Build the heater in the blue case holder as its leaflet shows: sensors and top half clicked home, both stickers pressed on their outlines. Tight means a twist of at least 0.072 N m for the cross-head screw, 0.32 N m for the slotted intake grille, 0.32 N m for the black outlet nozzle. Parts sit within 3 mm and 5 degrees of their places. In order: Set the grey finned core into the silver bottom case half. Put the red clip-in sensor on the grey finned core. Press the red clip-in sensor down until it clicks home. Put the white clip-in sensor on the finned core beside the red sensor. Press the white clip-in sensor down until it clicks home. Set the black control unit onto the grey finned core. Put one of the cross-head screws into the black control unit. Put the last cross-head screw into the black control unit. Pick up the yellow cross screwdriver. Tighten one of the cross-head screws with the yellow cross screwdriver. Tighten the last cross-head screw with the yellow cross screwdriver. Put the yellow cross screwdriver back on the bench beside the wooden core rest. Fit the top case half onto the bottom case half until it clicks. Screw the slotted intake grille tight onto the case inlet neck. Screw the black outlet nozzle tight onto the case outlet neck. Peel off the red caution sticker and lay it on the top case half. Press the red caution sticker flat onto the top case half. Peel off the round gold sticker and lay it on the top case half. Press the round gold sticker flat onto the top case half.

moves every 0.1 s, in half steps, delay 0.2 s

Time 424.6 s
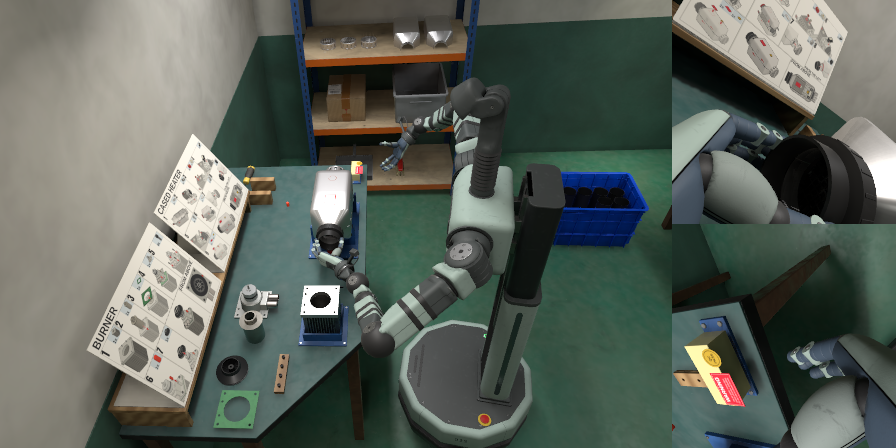C543 R526802666407504464504600501081t513481599i517595602m503599600r489599597e596729634 L471790533505500600600496495073t514502605i516416606m502418605r489422602e507768422

Ri500503497 Lt500503500i500496498m500496500r500495500
Ri501503497 Lt499508498i501489495m501490499r500492500
Ri501503497 Lt499508498i502485493m501492499r500489499
Ri500503497 Lt499506498i502489493
Ri500503497 Li501496498
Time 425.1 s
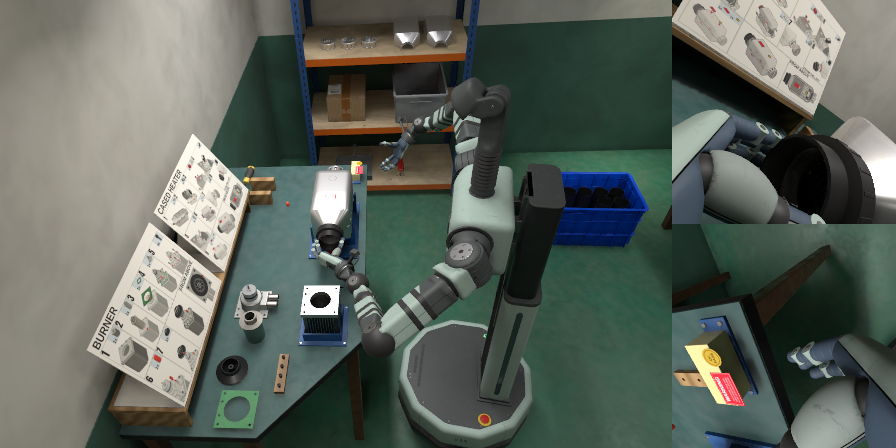C543 R526802666407504464504600501081t513481599i517595602m503599600r489599597e596729634 L472790533505500600600497495081t514508604i516411604m502411605r489414602e507769423

Ri500503497 Li500502500m501500500
Ri500503497 Li500503502
Ri500503497 Li500504502
Ri500503497 Li500503502
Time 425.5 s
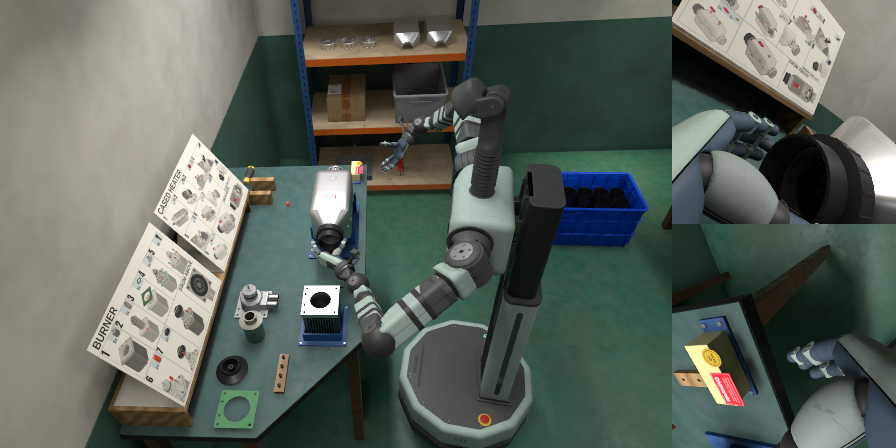C543 R526802666407504464504600501081t513481599i517595602m503599600r489599597e596730634 L472790533505500600600497495081t513512603i518405601m503409605r489409601e507769423

Ri501503497 Li500503502
Ri501503497
Ri500503497
Ri500503497
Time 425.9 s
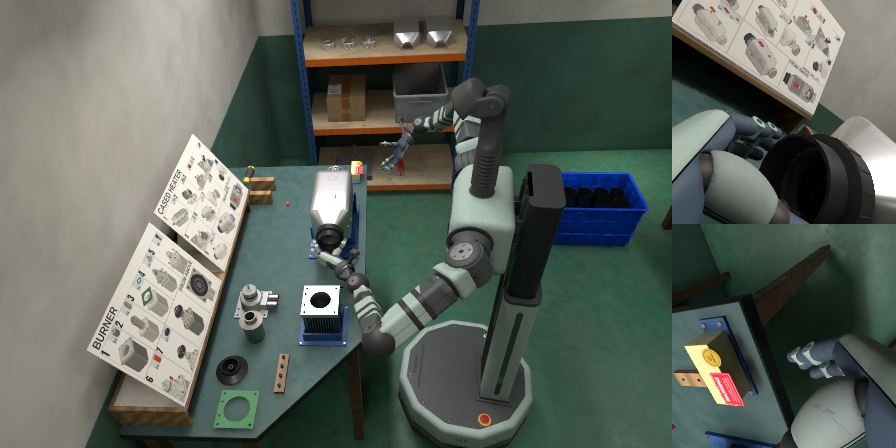C543 R526802666407504464504600501081t513481599i518595602m503599600r489599597e596729634 L472790533505500600600497495081t513512603i518408603m504409605r489409601e507769423

Ri500503497 L500498497501500507500
Ri500503497
Ri500503497 L502498496501500504500
Ri500503497
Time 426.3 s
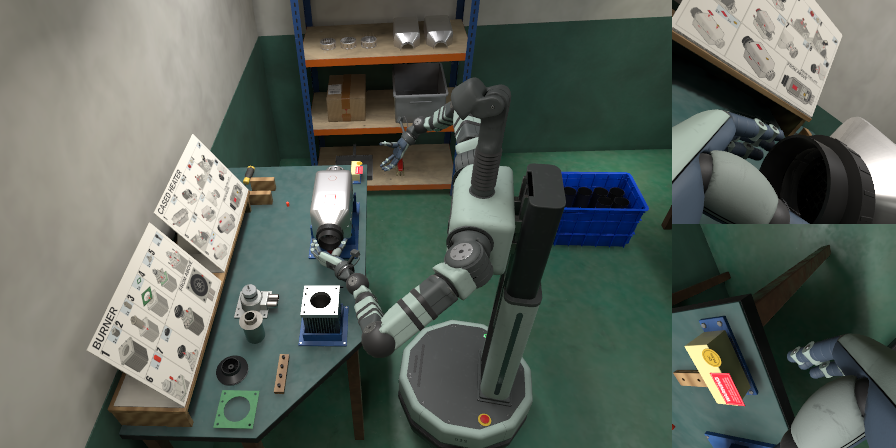C543 R526802666407504464504600501081t513481599i517595602m503599600r489599597e596729634 L471790533505500600600500495081t513512603i518409604m504409605r489409601e507769423

Ri500503497
Ri501503497
Ri501503497 L502496493
Ri500503497 L506494488
Ri500503497 L509486483
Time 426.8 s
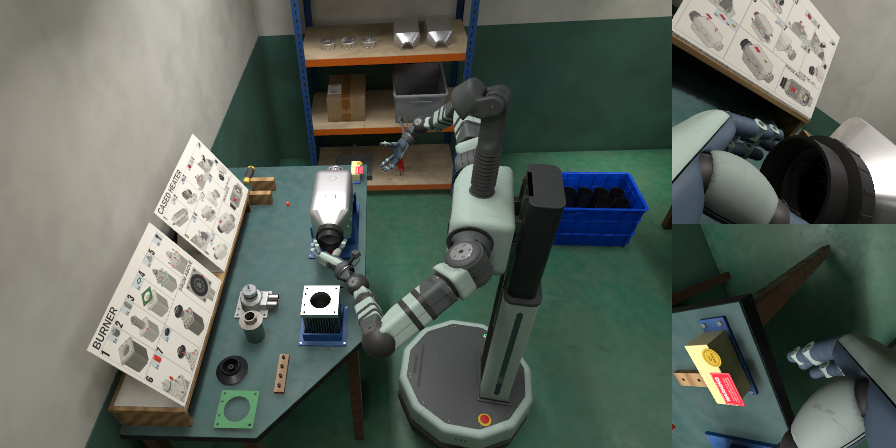C543 R526802666407504464504600501081t513481599i518595602m503599600r489599597e596729634 L472789533505500600600501495081t513512603i518409604m504409605r489409601e507769422

Ri500503497 L512476480
Ri500503497 L515458483
Ri500503497 L517440486
Ri500503497 L514424492
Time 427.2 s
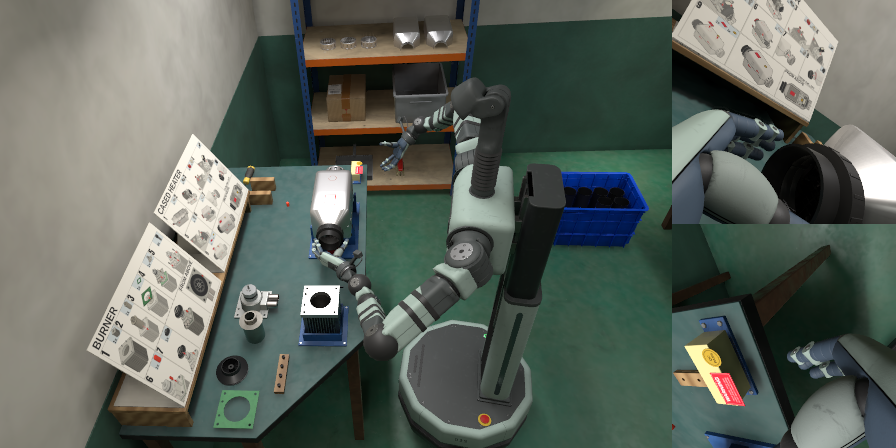C543 R526802666407504464504600501081t513481599i517595602m503599600r489599597e596729634 L474784529505500600600501495081t513512603i518409604m504409605r489409601e508766418

Ri500503497 L509414495
Ri501503497 L502408499
Ri501503497 L496408501e497450487
Ri500503497 L491416502500500500500e498458491
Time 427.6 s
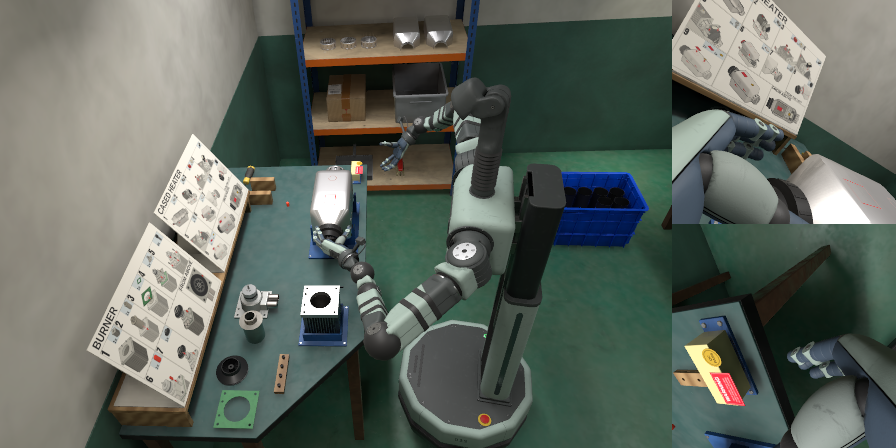C543 R526802666407504464504600501081t513481599i517595602m503599600r489599597e596730634 L476767529505500600600501495081t513512603i518409604m504409605r489409601e508756414

Ri500503497 L492432499
Ri500503497 L496458498
Ri500503497 L499482498
Ri500503497
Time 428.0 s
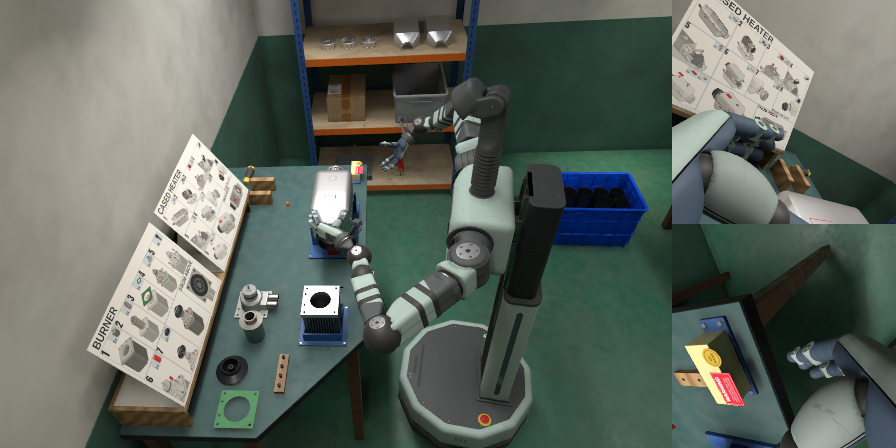C543 R526802666407504464504600501081t513481599i517595602m503599600r489599597e596730634 L474752529505499600600501495081t513512603i518409604m504409605r489409601e508748412

Ri500503497
Ri501503497
R503490498i501503497e500494500 L503492498e498492501
R503474498i500503497e500478500 L503476498e498476501
R500458497i500503497e500462500 L500460497e498462501
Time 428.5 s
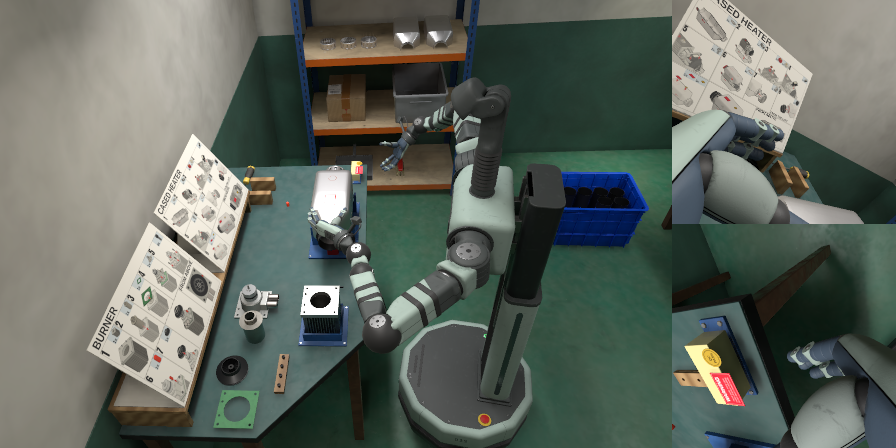C543 R526801666407504464504600501081t513481599i518595602m503599600r489599597e597729634 L474751530505499600600500495081t513512603i518409604m504409605r489409601e508747412

R500452497i500503497e498456501 L500454497e498456501
R502454496i500503497e498458501 L502458496e498456501
R503466498i500503497e500468500 L503466498e498466501
R502482499i500503497 L502482499
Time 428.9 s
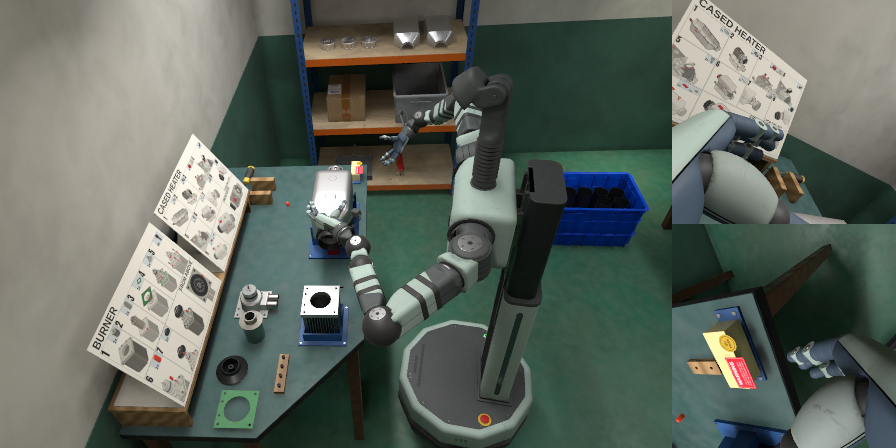C543 R526792666407504464504600501081t513481599i517595602m503599600r489599597e596720633 L474742529505499600600501495081t513512603i518409604m504409605r489409601e508738412

Ri500503497
Ri501503497
Ri501503497
R502496496i500503497
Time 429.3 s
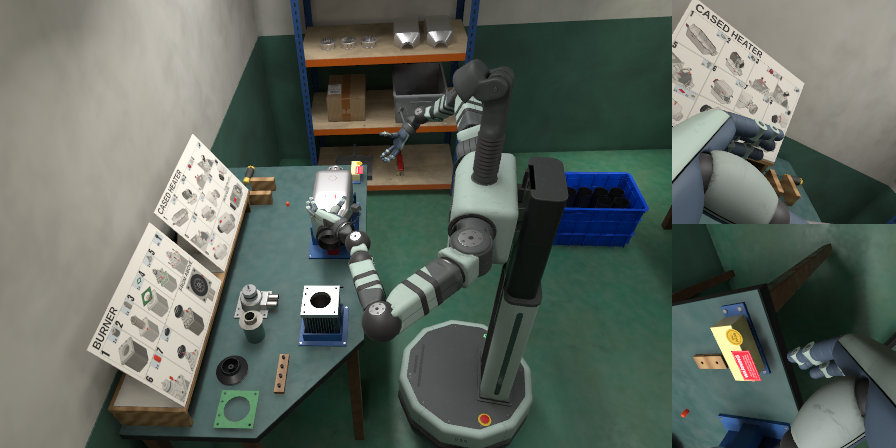C543 R526790666407504464504600501081t513481599i517595602m503599600r489599597e597718634 L474740530505500600600500495081t513512603i518409604m504409605r489409601e508736413

Ri500503497 B500500499
Ri500503497 B505505490
Ri500503497 B514514473
Ri500503497 B523523458
Ri500503497 B527526452
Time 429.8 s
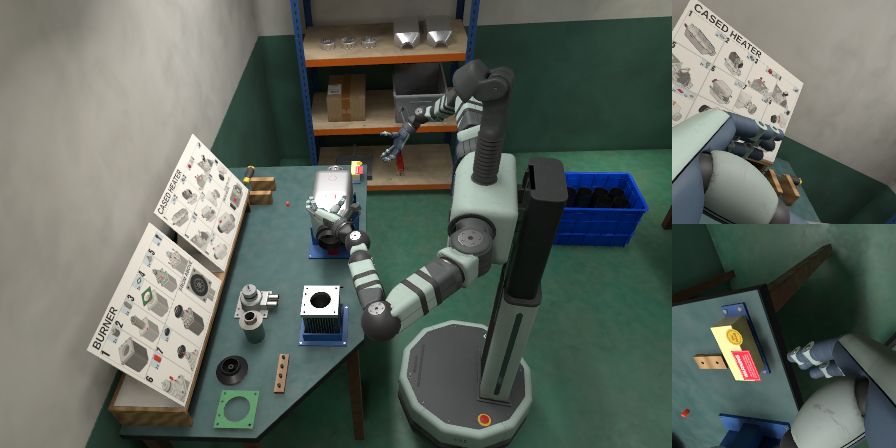C543 R528790667406504466504600501081t513481599i517595602m503599600r489599597e598718631 L474740532507500600600501493081t513512603i518409604m504409605r489409601e501736414

Ri500503497 B525524456
Ri501503497 B516516470
Ri501503497
Ri500503497
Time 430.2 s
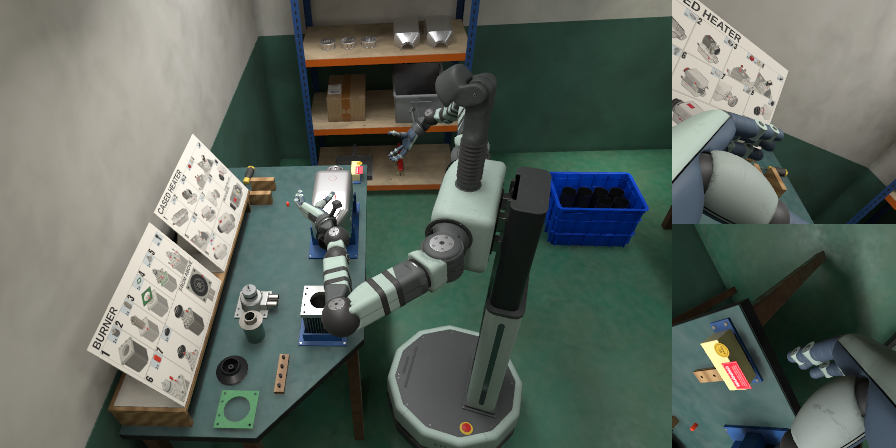C543 R535790666403505478505600501081t513481599i517595602m503599600r489599597e602718623 L462741539520499598598500480081t513512603i518409604m504409605r489409601e479736420

Ri500503497
Ri500503497
Ri500503497
Ri500503497
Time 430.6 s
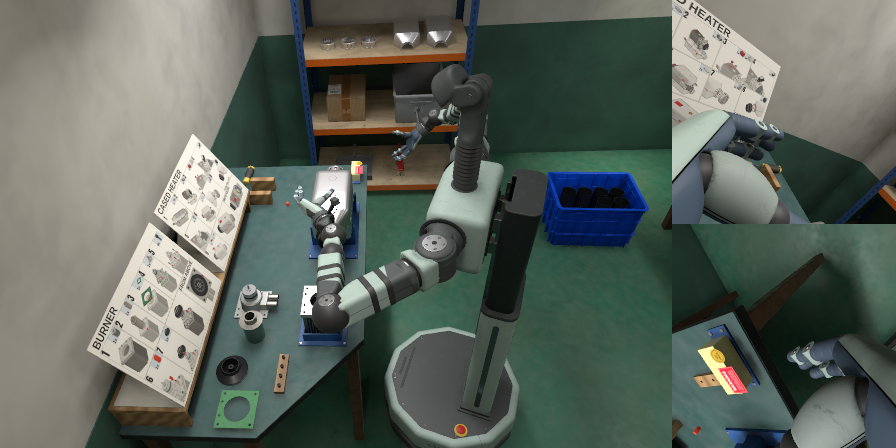C543 R538790667402503479504600500081t513481599i517595602m503599600r489599597e602718624 L465740541521500598598501479081t513512603i518409604m504409605r489409601e479736420

Ri500503497
Ri501503497
Ri501503497
Ri500503497
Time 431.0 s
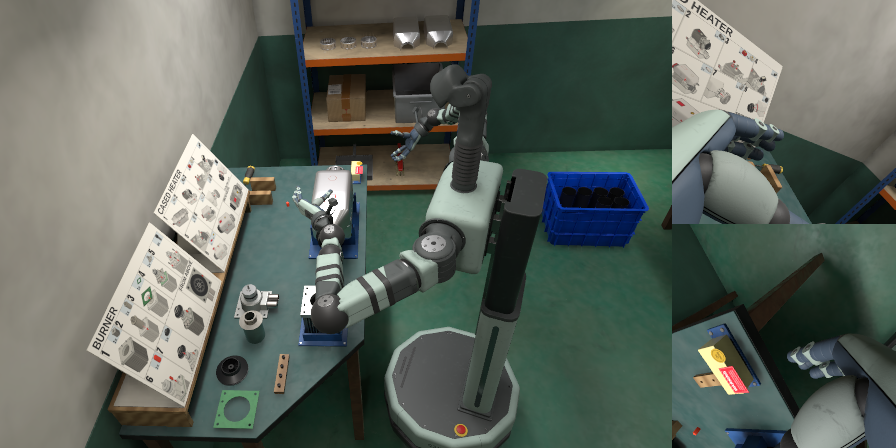C543 R537790667402504479504600500081t513481599i517595602m503599600r489599597e602718624 L464740541521499598598500479081t513512603i518409604m504409605r489409601e479736420

Rm500499500
Rt500501501i499501499m500488502r500496502
Rt500504502i498498500m500461496r500472503
Rt500507504i496496502m501446478r501444487
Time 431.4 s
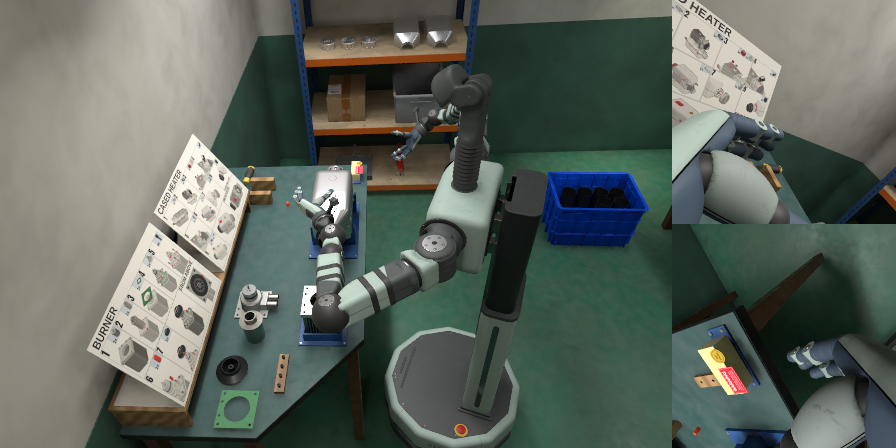C543 R537790667402504479504600500081t513481599i517594602m503598600r489599597e602718624 L464740541521499598598500479081t513512603i518409604m504409605r489409601e479736420

Rt500507504i497497501m502456466r502445464
Rm502478470r503467458
Ri499499500
Rm500498494
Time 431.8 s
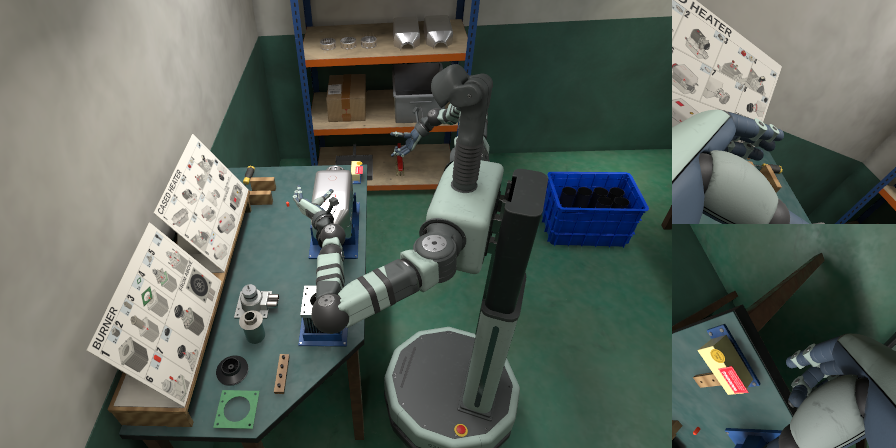C543 R537790667402504479504600500064t513488603i514590604m505540575r491538574e602718624 L464740541521499598598501479081t513512603i518409604m504409605r489409601e479736420

Rm500499496r500500496
hold
Li500499500
Lt515492502i501494497m500498500r500499500
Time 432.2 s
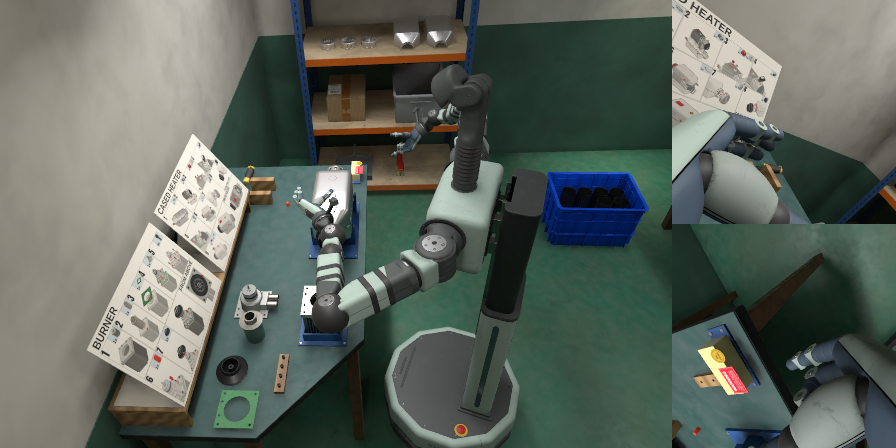C543 R537790667402504479504600500061t513489603i513589604m505537563r492534556e602718624 L464740541521499598598501479081t513512603i518409604m504409605r489409601e479736420

Lt540467498i502485492m500488497r500494498
Lt549441483i503478486m500477492r498487495
Lt531425466i504477481m500470485r497477487
Lt499432463i503484485m500479488r496478484
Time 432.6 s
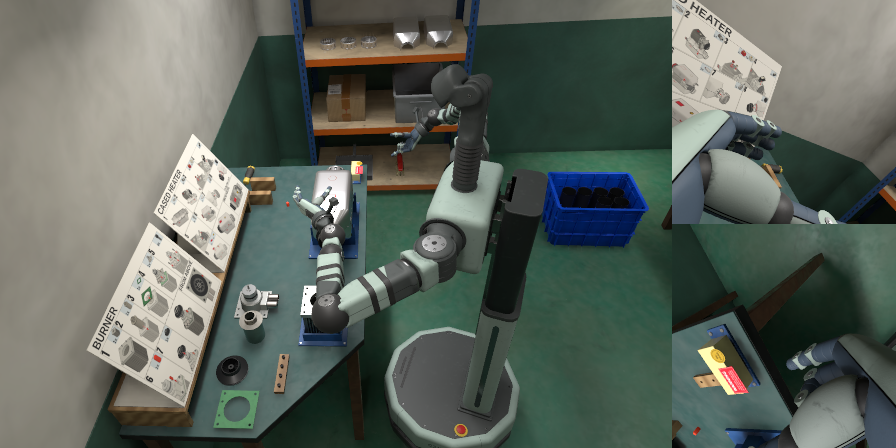C543 R537790667402504479504600500061t513489603i513589604m505536563r492534555e602718624 L464740541521499598598501479081t542494604i519399598m504401603r489405600e479736420

Lt484458475i502493492m500487490
Lt485483491m500495495r499495496
Lt491496500i497509509m500505504r500501501
Lt494509507i492533522m499540518r501519513
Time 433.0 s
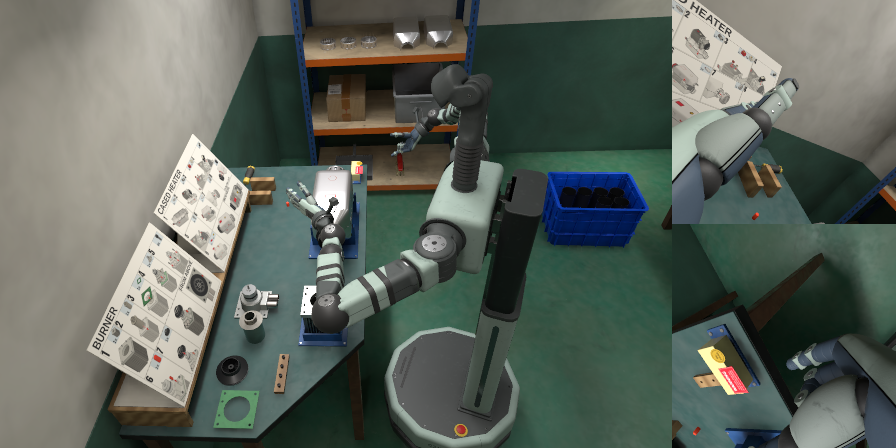C543 R537790667402504479504600500061t513489603i513589604m505536563r492534555e602718624 L464740541521499598598501479029t555418564i522380583m503373588r485381584e479736420

Lt489522510i492561524m500577503r504562512
Lt481533506i496566512m502576473r506579482
Lt474535497i499543501m503546461r505560460
Lt481525494r503523461
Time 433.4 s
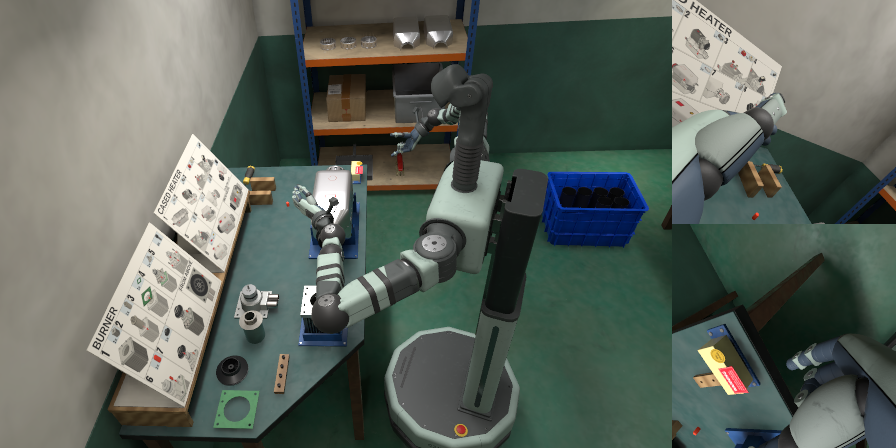C543 R537790667402504479504600500061t513489603i513589604m505536563r492534555e602718624 L464740541521499598598501479000t542430574i514425608m503435601r488425600e479736420

Lt488515497
Lt495504497i500503499m500501494r500500493
Lt497503499i500504499
Lt499502499i501504499
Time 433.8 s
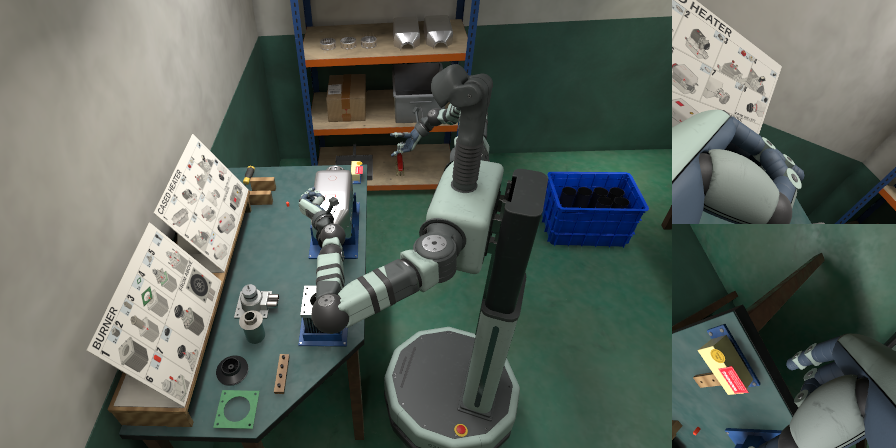C543 R537790667402504479504600500061t513489603i513589604m505536563r492534555e602718624 L464740541521499598598501479000t520460569i514456606m505463566r492466557e479736420

Li501504499
Li500501500
hold
hold
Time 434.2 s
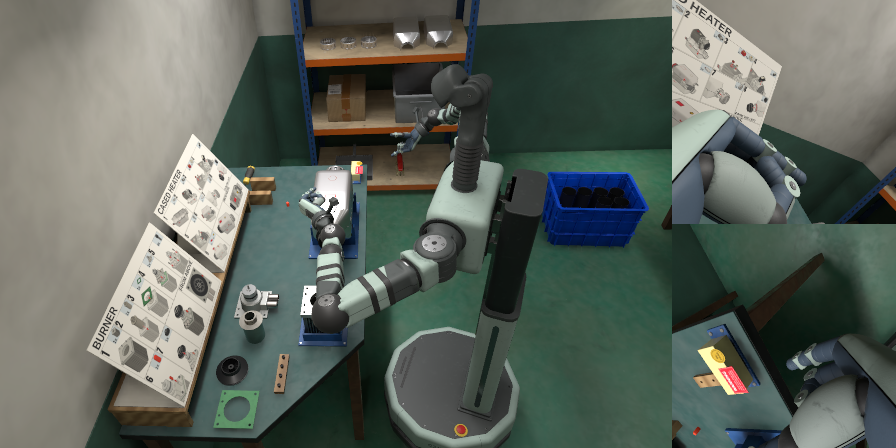C543 R537790667402504479504600500061t513489603i513589604m505536563r492534555e602718624 L464740541521499598598501479000t518462568i515460604m505463562r492466555e479736420

hold
R485514497500492500500t500508502i500491502 L498504497491500507500
R468532495500486500500t500512502i500488502 L494510499478502515500
R466536496500486500500t500514501i500487501 L492512499477502516500
R473526498500488500500t500511500i500489500 L493508498480502513500
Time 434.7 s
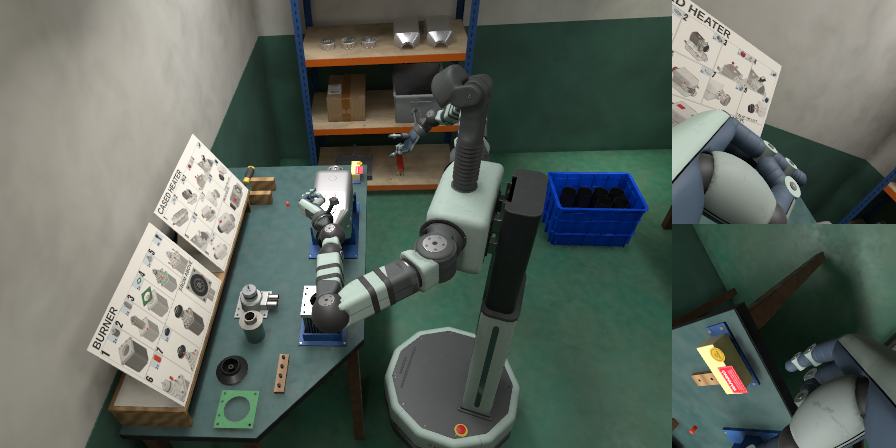C543 R534794667404504474504600500050t513496605i513581605m505536562r492534555e601723624 L463742541521508597598504478000t518463568i514459605m505463562r492466555e478734420

R478520497500490500500t500509500i500489500 L495506497483502511500
R476518496503490500500t500509500i500489500 L496506498486502511500
R476518496503490500500t500510500i500489500 L496506498484500512500
R473520496500490500500t500509500i500489500 L496506498483500511500
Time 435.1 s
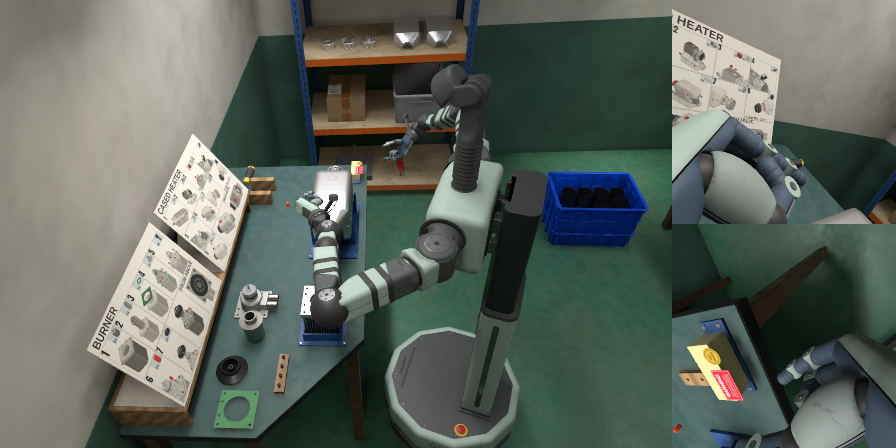C543 R528800666406504465504600501030t513509605i513566606m505536562r492534555e598731625 L462744541521523595597510476000t518463568i514459605m505463562r492466555e478730420

R467528493500488500500t500509500i500495500 L496510501478502515500
R456536489500488500500t499500500i500498500 L493514501472502520500
R449542484500488500500t500507498i501490498m500500499r500500499 L490514500469502522500
R450538479501490502500t500502500i500498500m500501500r500500501 L491514502468502520500
